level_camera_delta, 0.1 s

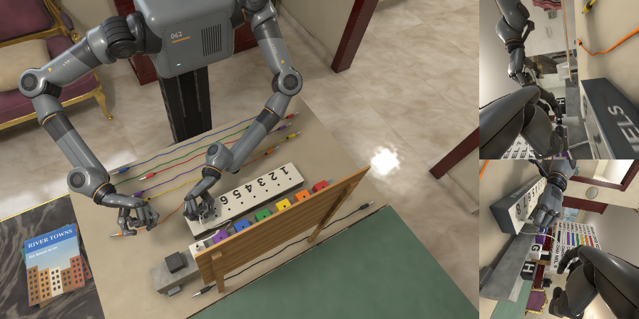R -247 863 274, 32 43 -85, 94 -26 23, 13, tips 17 26 107, 26 67 109, 6 44 75, -13 40 67. L -91 957 349, 25 42 -88, 86 32 40, 5, tips 17 -29 108, 25 -59 109, 6 -44 71, -13 -40 64. Base. Camera 1896, 3 86 52, 100 -3 0

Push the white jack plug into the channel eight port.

R500500500500500500501t500500500i500500500m500501500r500500500 L500499500501500499495t500496499i500505499m500500503r500500503 B500500500
